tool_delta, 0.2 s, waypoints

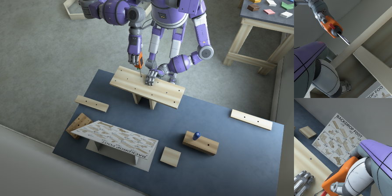R -111 832 605, -3 100 -3, -20 -3 -98, 33, tips 22 24 124, 15 73 125, 3 71 125, -12 70 121. L -70 1020 555, -37 -2 -93, 15 99 -8, 12, tips 16 -32 124, 22 -60 125, 4 -57 125, -11 -55 121. Base. Camera 1194, -7 91 41, 100 8 0

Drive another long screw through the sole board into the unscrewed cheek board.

R500499502500500501485t501550473i505466487m502482493 L499499501501503500488t502451469i498528485m501513494r501509496 B500500500
